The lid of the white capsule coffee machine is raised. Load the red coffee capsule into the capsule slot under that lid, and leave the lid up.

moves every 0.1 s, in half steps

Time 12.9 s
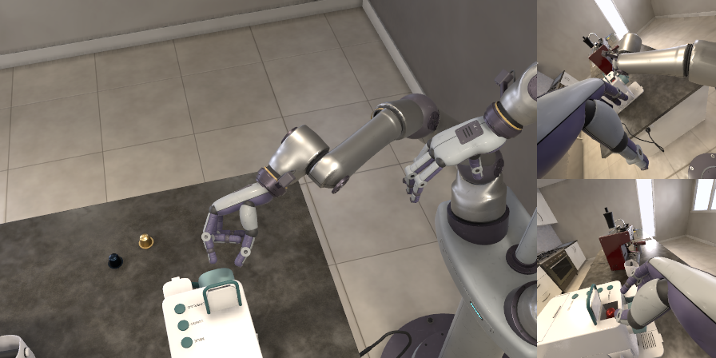C550 R473746410485565425401494514012t517527637i525575638m505536597r489531587 L572718431500600500599500514105t517512636i528385637m505384638r482384634

R537458571r500500501
R537464566m500500501
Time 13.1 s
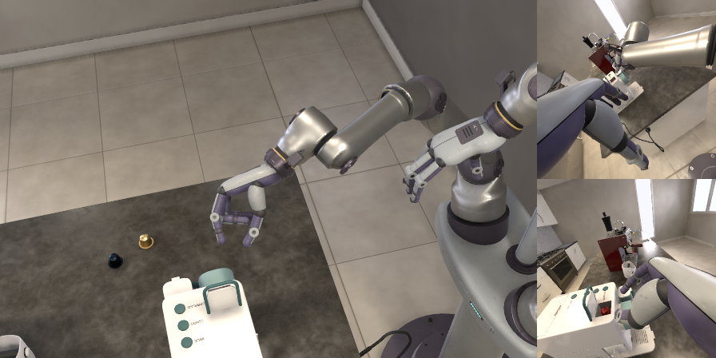C550 R478740419485565425401494514012t517527637i525575638m506536598r489531588 L572718431500600500599500514105t517512636i528385637m506384638r482384634

R535468559
R530476545
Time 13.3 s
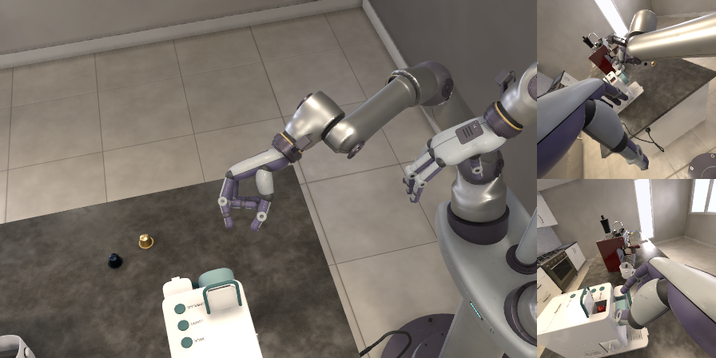C550 R481737425485565425401494514012t517527637i525575638m506536599r489531588 L572718431500600500599500514105t517512636i528385637m505384638r482384634

R521482534
R511490519
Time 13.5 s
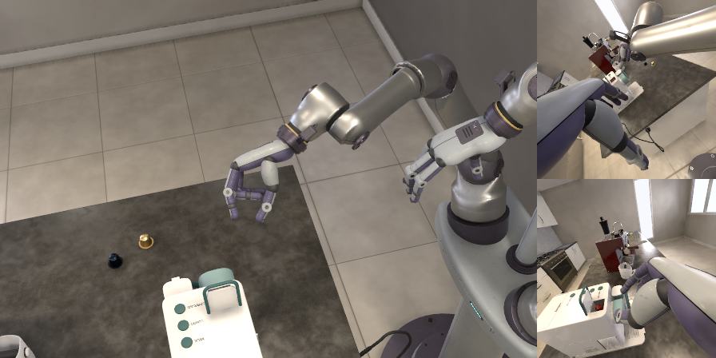C550 R483735428485565425401494514012t517527637i525575638m506536599r489531588 L572718431500600500599500514105t517512636i528385637m506384638r482384634

hold
R502500499
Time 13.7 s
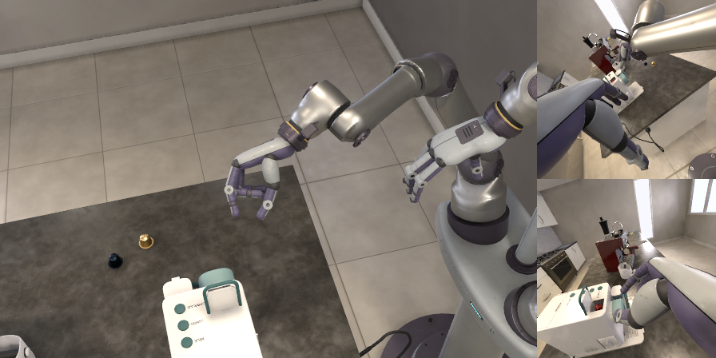C550 R484735429485565426401494514012t517527637i525575638m506536599r489531588 L572718431500600500599500514105t517512636i528385637m505384638r482384634

hold
R500500500
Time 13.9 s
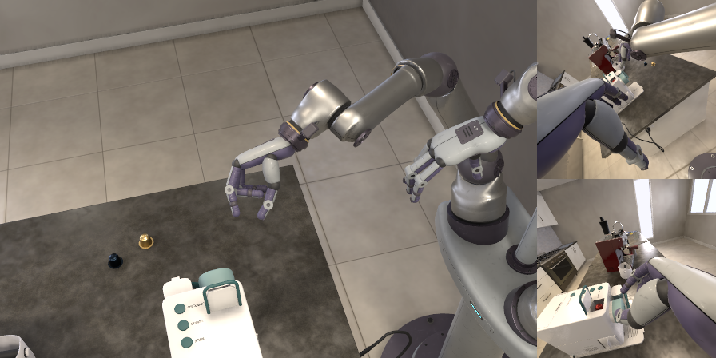C550 R484735429486565426401494514012t517527637i525575638m506536599r489531588 L572718431500600500599500514105t517512636i528385637m506384638r482384634

hold
hold
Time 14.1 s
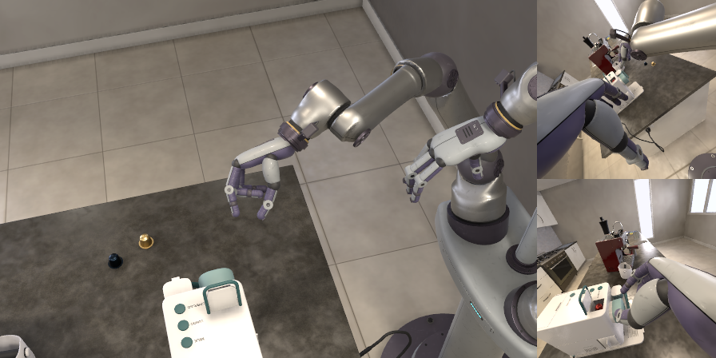C550 R484735429486565426401494514012t517527637i525575638m506536599r489531588 L572718431500600500599500514105t517512636i528385637m505384638r482384634

hold
hold
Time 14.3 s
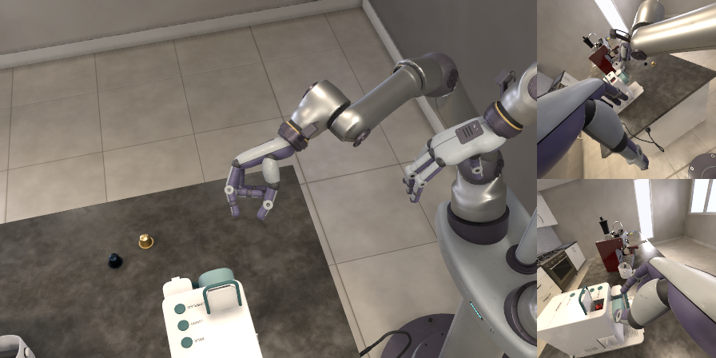C550 R484735429486565426401494514012t517527637i525575638m505536599r489531588 L572718431500600500599500514105t517512636i528385637m505384638r482384634

done
